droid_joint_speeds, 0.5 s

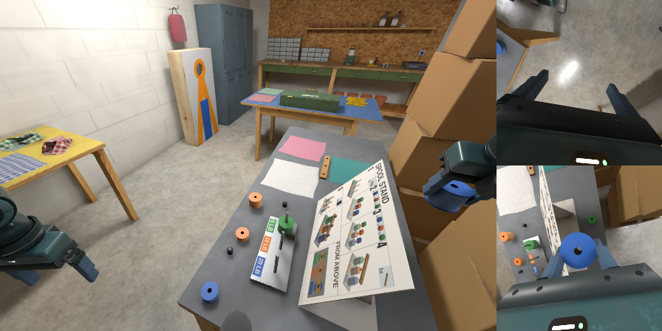R joints 122 92 -100 128 -97 97 61, 368 -413 1150, 35 -17 -92, -45 -89 0, 54. L joints -17 99 4 126 89 -74 38, 323 373 994, 0 0 -100, 0 100 0, 110. Torso joints 466. Base. Head -3 35. Camera 117 -5 1411, 81 -4 -58, -5 -100 0

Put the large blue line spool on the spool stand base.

[0.27, -0.45, -0.24, 0.35, 0.22, -0.02, 0.80, 0.56, 0.01, 0.00, 0.00, 0.00, 0.00, -0.01, 0.00, 0.00, -0.001, 0.000, 0.000, 0.000, 0.00, 0.00]
